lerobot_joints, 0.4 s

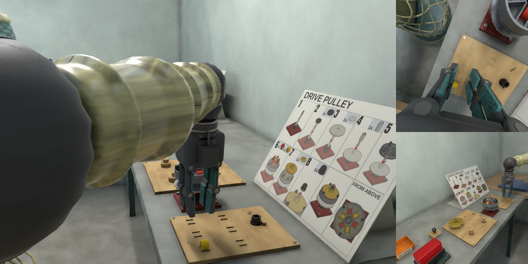R joints 171 87 9 139 -85 -83 -34, 451 -379 885, 1 9 -100, 99 -11 0, 29. Torso joints 561. Camera 122 -948 1186, 49 84 -23, 87 -50 0
{"j1.pos": 170.7, "j2.pos": 86.8, "j3.pos": 8.9, "j4.pos": 139.3, "j5.pos": -85.3, "j6.pos": -83.3, "j7.pos": -33.9, "grip.pos": 26, "t1.pos": 561.0}

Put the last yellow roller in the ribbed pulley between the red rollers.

{"j1.pos": 166.5, "j2.pos": 99.0, "j3.pos": 17.0, "j4.pos": 139.1, "j5.pos": -90.6, "j6.pos": -95.2, "j7.pos": -30.5, "grip.pos": 26, "t1.pos": 560.3}
